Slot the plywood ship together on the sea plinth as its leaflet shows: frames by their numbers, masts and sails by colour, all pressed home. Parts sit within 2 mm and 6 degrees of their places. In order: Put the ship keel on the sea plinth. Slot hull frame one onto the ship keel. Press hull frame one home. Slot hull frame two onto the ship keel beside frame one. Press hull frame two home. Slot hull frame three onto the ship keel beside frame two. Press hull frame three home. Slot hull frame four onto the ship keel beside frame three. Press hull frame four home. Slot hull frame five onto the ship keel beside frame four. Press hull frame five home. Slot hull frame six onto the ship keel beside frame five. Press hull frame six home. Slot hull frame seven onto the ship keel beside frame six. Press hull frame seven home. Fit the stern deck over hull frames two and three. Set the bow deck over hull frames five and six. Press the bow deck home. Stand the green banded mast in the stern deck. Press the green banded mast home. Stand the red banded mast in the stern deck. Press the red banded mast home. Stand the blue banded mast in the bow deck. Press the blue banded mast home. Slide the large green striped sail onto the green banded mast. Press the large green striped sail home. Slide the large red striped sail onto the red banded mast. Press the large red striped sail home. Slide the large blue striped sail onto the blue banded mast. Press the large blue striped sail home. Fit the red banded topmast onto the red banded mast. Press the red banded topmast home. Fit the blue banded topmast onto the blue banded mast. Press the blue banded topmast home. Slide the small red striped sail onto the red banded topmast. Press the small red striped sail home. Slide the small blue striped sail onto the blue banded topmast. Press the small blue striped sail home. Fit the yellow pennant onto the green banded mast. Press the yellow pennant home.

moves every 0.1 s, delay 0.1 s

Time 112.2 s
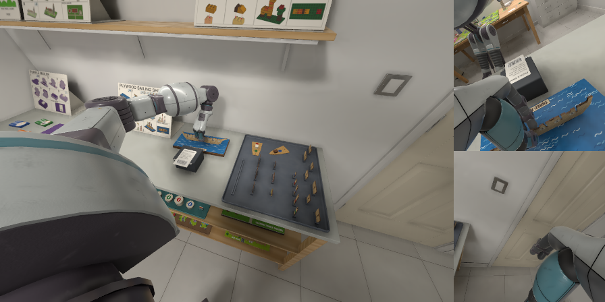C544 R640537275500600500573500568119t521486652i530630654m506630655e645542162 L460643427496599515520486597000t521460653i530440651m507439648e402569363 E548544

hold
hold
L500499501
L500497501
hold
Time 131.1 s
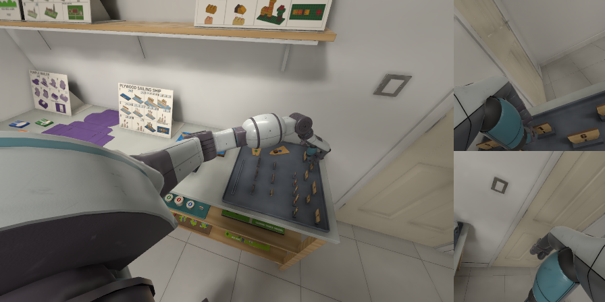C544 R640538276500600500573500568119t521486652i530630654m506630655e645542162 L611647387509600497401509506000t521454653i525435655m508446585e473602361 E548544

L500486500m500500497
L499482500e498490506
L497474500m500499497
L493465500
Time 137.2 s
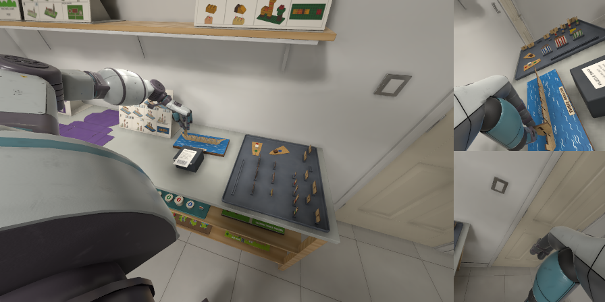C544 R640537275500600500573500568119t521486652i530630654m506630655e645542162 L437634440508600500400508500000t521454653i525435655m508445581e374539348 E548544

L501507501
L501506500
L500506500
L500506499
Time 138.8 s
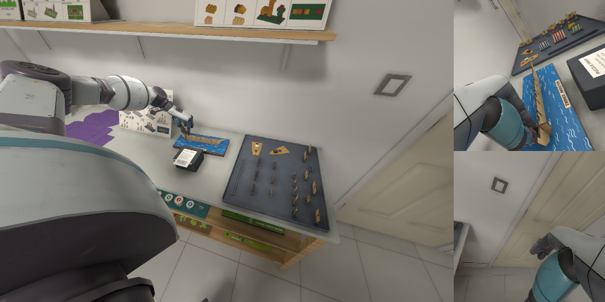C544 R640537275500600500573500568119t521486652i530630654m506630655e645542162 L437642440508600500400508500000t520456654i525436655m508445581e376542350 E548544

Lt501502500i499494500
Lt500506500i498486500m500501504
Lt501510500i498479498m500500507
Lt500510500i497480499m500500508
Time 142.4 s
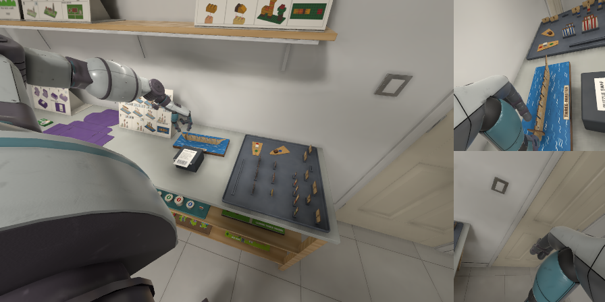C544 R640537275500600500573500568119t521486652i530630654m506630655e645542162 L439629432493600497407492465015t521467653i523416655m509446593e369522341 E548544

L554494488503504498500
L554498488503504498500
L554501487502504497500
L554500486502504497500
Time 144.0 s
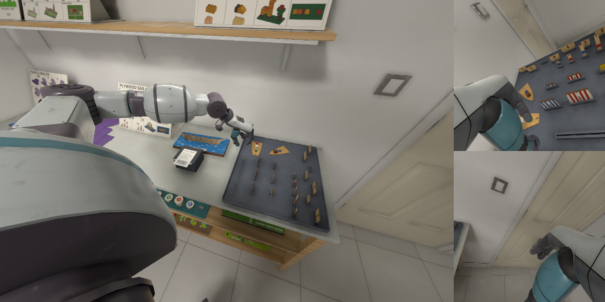C544 R640537275500600500573500568119t521486652i530630654m506630655e645542162 L523628395504599512401506486015t521467653i523417655m509446593e387560356 E548544

L546500467503503498500
L547500467503504498500
L546502466503504498500
L546501467503504498500
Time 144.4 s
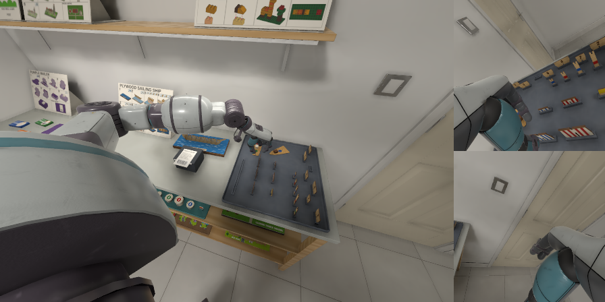C544 R640537275500600500573500568119t521486652i530630654m506630655e645542162 L543628382507599515401509491015t521467653i523417655m509446593e400576360 E548544

L544501465503504498500
L543500463503504498500
L540500460503504498500
L539500458503503498500e540527501
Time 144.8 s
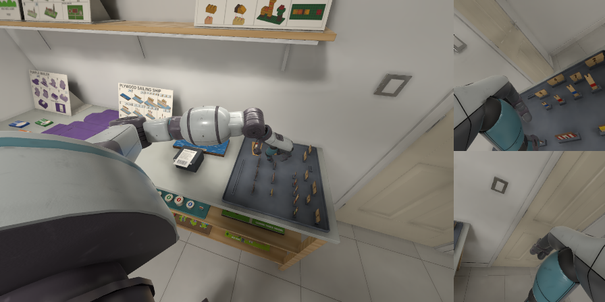C544 R640537275500600500573500568119t521486652i530630654m506630655e645542162 L561628368510598519401511497015t521467653i523417655m509446593e416590362 E548544

L536501456503503499500
L534501454503504499500
L532500453503504498500
L531501452503504498500
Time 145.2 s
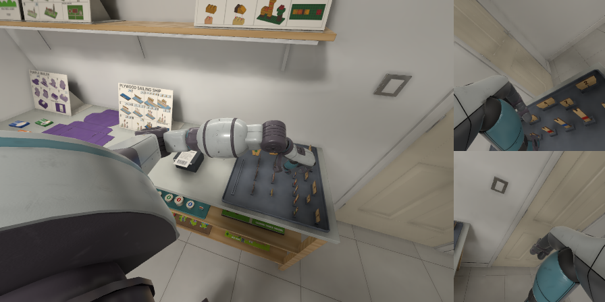C544 R640537275500600500573500568119t521486652i530630654m506630655e645542162 L575629350513597522401513502015t521467653i523417655m509446593e433601361 E548544

L530502452504504498500
L529505453504504499500
L527510458503503499500
L522515465502502499500e528519488
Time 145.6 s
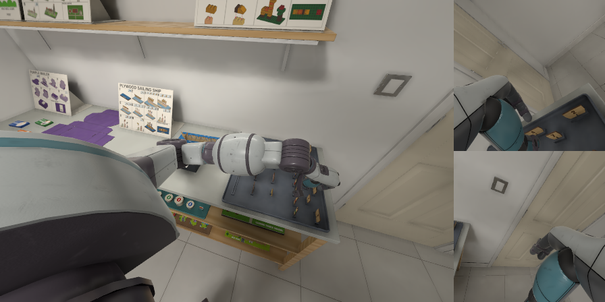C544 R640537275500600500573500568119t521486652i530630654m506630655e645542162 L588631331516595526401514507015t521467653i523417655m509446593e449611356 E548544

L513518478501502499500
L506516490501501499500
L501511497
hold
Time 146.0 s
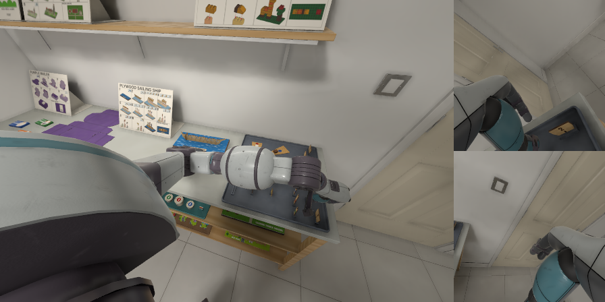C544 R640537275500600500573500568119t521486652i530630654m506630655e645542162 L592637325517595528402515509015t521467653i523417655m509446593e453616353 E548544

hold
hold
L500508495t500498500i500501500
L500515490t500495500i500505500
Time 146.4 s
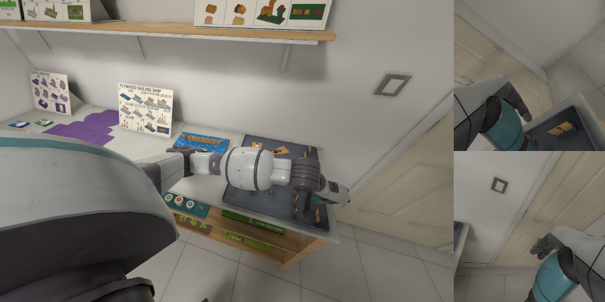C544 R640537275500600500573500568119t521486652i530630654m506630655e645542162 L592638325517595527402515509014t521466653i523417655m509446593e453616353 E548544

L500519489499501500500
L501517492t500496500i500505500
L500517495t500496500i501505500
L500515498t500496500i501505500
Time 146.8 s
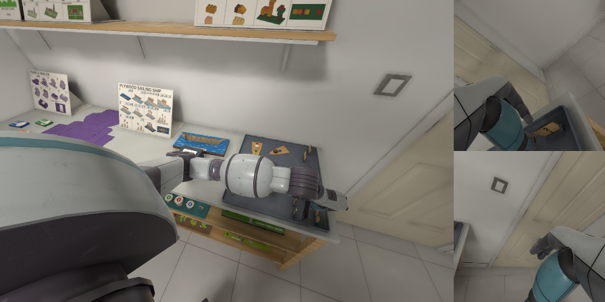C544 R640537275500600500573500568119t521486652i530630654m506630655e645542162 L592646321517595526402515510006t521461653i524424655m509446593e452620350 E548544

L500508500t500496500i501505500
L500503500t500496500i500505500
Lt500496500i500505500
Lt500496500i501505500
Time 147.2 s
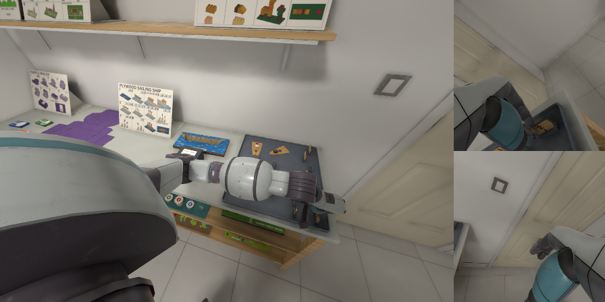C544 R640537275500600500573500568119t521486652i530630654m506630655e645542162 L592648321517595526402515510000t521456653i524429655m509446593e452621349 E548544

Lt500495500i501505500
Lt500495500
Lt500499499i500502499
Lt501496498i501506498m500500498
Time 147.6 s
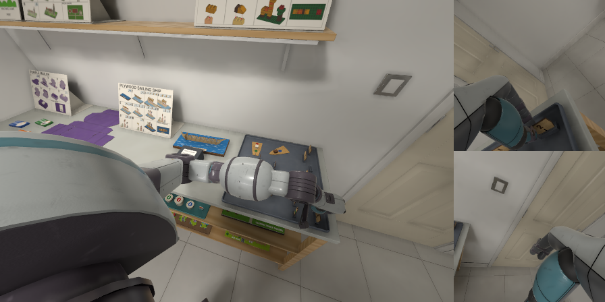C544 R640537275500600500573500568119t521486652i530630654m506630655e645542162 L592648321517595526402515510000t521453654i525433656m509446593e452621349 E548544

Lt501495498i501507498m500501496
Li501506498
Lm500500496
L500496500t501494498m500500496
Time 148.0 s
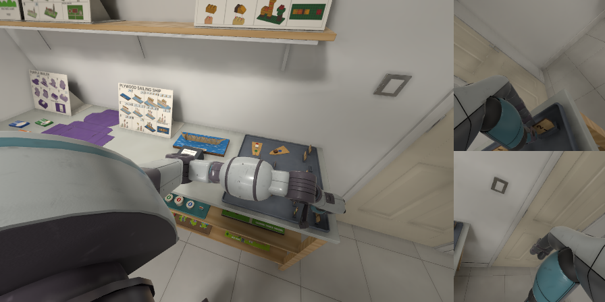C544 R640537275500600500573500568119t521486652i530630654m506630655e645542162 L592648321517595526402515510000t522453653i525434655m509446589e451621349 E548544

L500491500m500500496
L500485500m500500496
L500482500
L498473502m500499497
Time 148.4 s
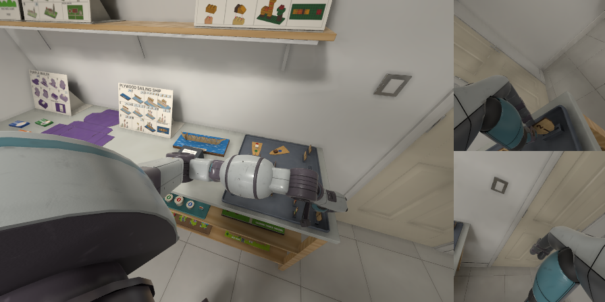C544 R640537275500600500573500568119t521486652i530630654m506630655e645542162 L592643321518595526402516510000t522453653i525434655m509446583e453619350 E548544

L495464504e504484513
L490455509e501478517
L485451513e496474519
L479451518e489472520
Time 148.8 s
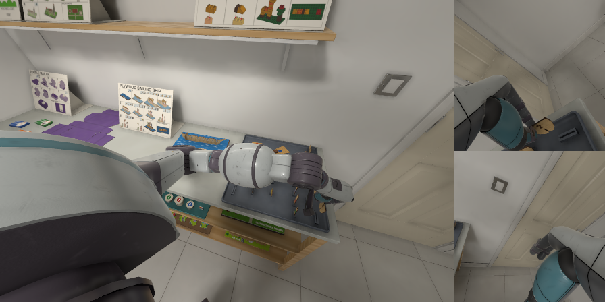C544 R640537275500600500573500568119t521486652i530630654m506630655e645542162 L588625324518595527402516510000t522453653i525434655m509445582e452611356 E548544

L475453521500499500500e482470519
L471457524
L468459526
L467461528
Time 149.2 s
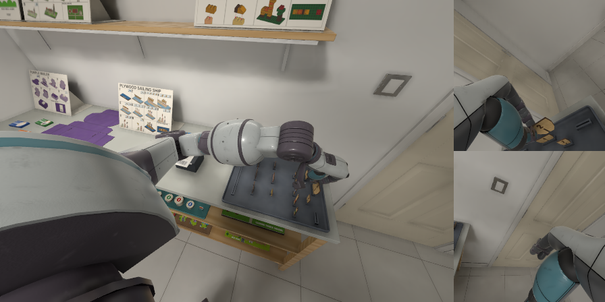C544 R640538275500600500573500568119t521486652i530630654m506630655e645542162 L576607333518595527402516509000t522453653i525434655m509445582e442599363 E548544

L467462529
L466463530500499501500
L464465530
L462470532
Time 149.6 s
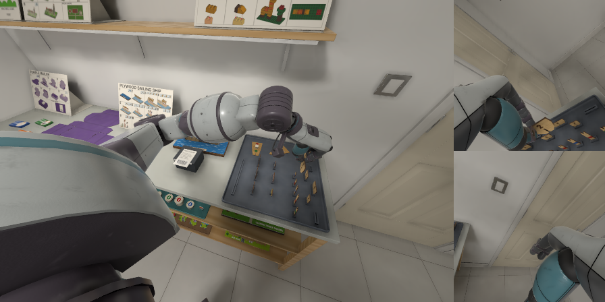C544 R640538275500600500573500568119t521486652i530630654m506630655e645542162 L562592345518595528402516508000t522452653i525434655m509445582e426585367 E548544

L460475533
L458481535
L457486536
L456492537499499500500
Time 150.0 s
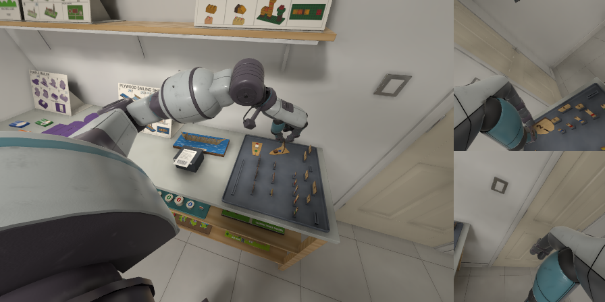C544 R640537275500600500573500568119t521486652i530630654m506630655e645542162 L545583358517595528402516508000t522452653i525434655m509445582e403568364 E548544

L455496537
L455498537
L455499537500499500500
L455499537e458427466
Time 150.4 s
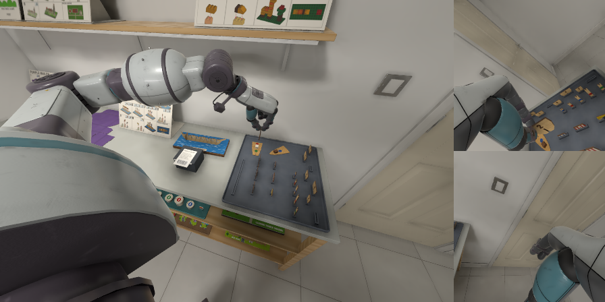C544 R640537275500600500573500568119t521486652i530630654m506630655e645542162 L526582373517595527402516508000t522452653i525434655m509445582e379541352 E548544

L455500537e467436466
L456500537
L456500538500499501500
L455500538
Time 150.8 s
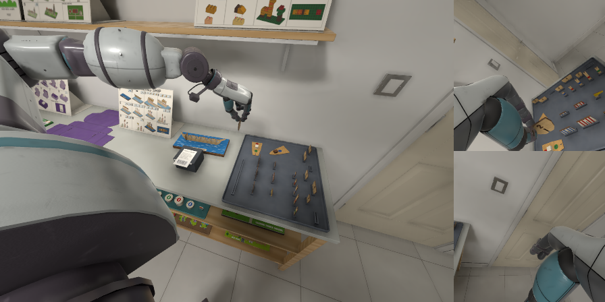C544 R640537275500600500573500568119t521486652i530630654m506630655e645542162 L508582388517595528401516507000t522452653i525434655m509445582e368519339 E548544

L455501537
L455504536
L456508536
L457514536500499501500
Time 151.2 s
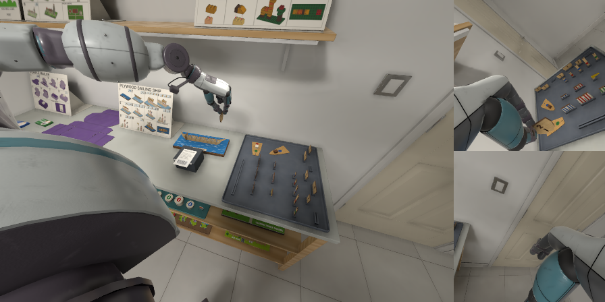C544 R640537275500600500573500568119t521486652i530630654m506630655e645542162 L489583403517595527401516507000t522452653i525434655m509445582e362515331 E548544

L459520534
L460526532
L462530531
L464534530
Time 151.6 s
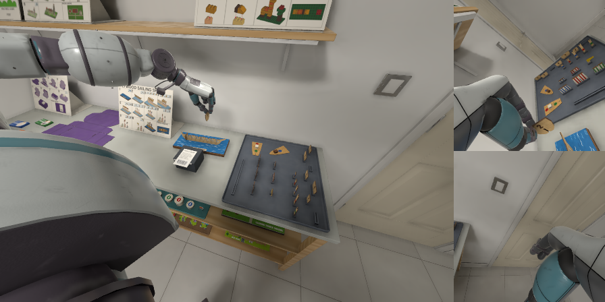C544 R640537275500600500573500568119t521486652i530630654m506630655e645542162 L472593416517595527401516506000t522452653i525434655m509445582e360519330 E548544

L466537528
L467539527500499501500
L467539527
L467540526501499501500
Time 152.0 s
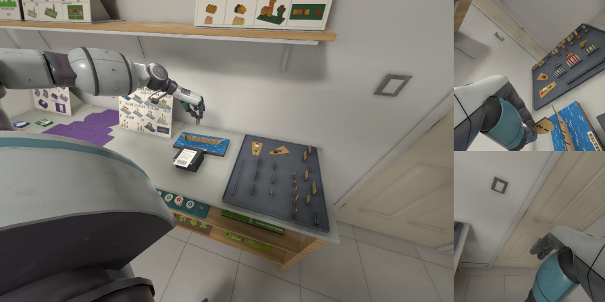C544 R640537275500600500573500568119t521486652i530630654m506630655e645542162 L460606426516595527401516506000t522452653i525434655m509445582e360524331 E548544

L468540525
L473539522
L478536518
L486529511
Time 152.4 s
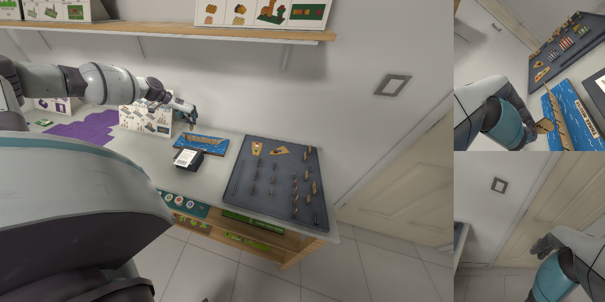C544 R640537275500600500573500568119t521486652i530630654m506630655e645542162 L446624436516595527401516505000t522452653i525434655m509445582e364532337 E548544

L493521505
L498511501
hold
hold
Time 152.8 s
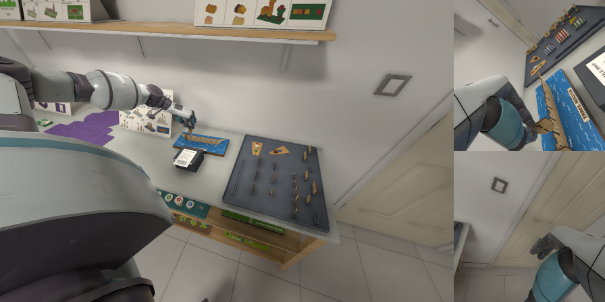C544 R640537275500600500573500568119t521486652i530630654m506630655e645542162 L444630438516595528401515505000t522452653i525434655m509445582e365534338 E548544

L500500500500499500500
hold
hold
L499501499500501499500
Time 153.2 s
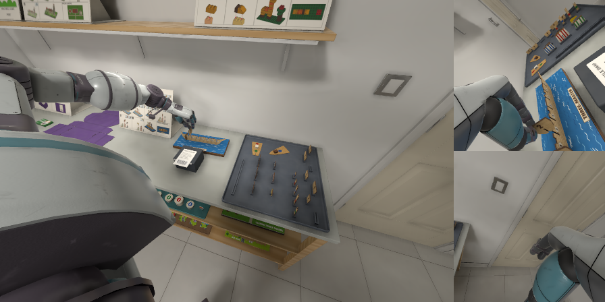C544 R640537275500600500573500568119t521486652i530630654m506630655e645542162 L444630438516595528401515504000t522452653i525434655m509445582e365534338 E548544

L498503499500502498500
L498504499
L499503499500501498500
L500503500500501499500
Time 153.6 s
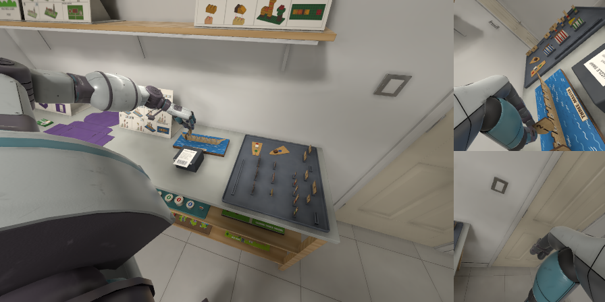C544 R640537275500600500573500568119t521486652i530630654m506630655e645542162 L444631437519594528402518506000t522452653i525434655m509445582e365534338 E548544

hold
L501502500
L501502500
L500503500
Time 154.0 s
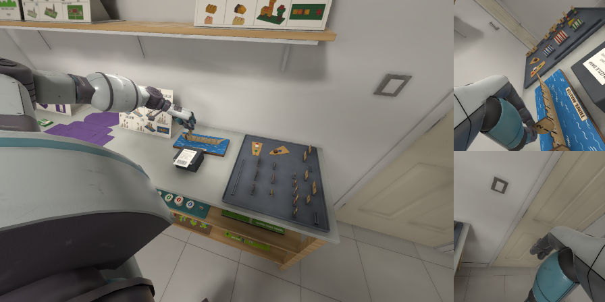C544 R640537275500600500573500568119t521486652i530630654m506630655e645542162 L444632437519594528402518507000t522452653i525434655m509445582e365535339 E548544

L499503500
L499502500
L500501500
hold
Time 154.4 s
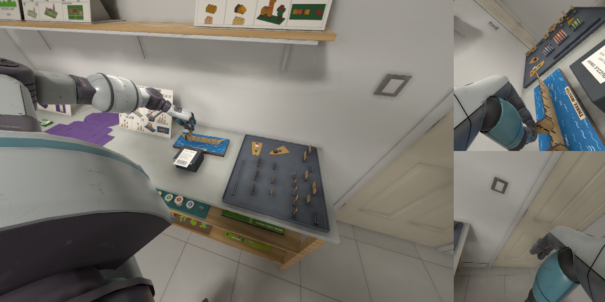C544 R640537275500600500573500568119t521486652i530630654m506630655e645542162 L444633437519594528402518507000t522452653i525434655m509445582e365535339 E548544

hold
L500505500
L500509500
L500509500
L500507500
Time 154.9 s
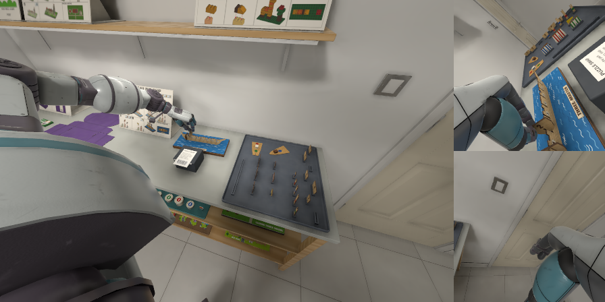C544 R640537275500600500573500568119t521486652i530630654m506630655e645542162 L444636437519594527402518507000t522452653i525434655m509445582e366536340 E548544

L500506500
L500506500
L500506500
L500508500
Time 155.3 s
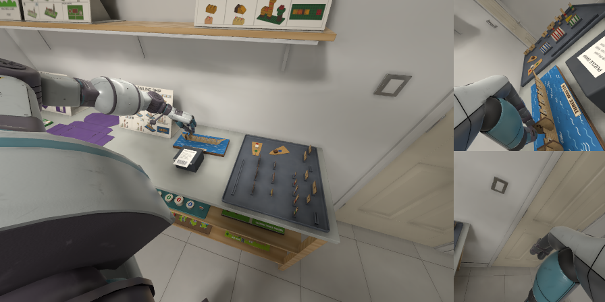C544 R640537275500600500573500568119t521486652i530630654m506630655e645542162 L444638437519594527402518507000t522452653i525434655m509445582e367537341 E548544

L500509500
L500510500
L500507500
hold
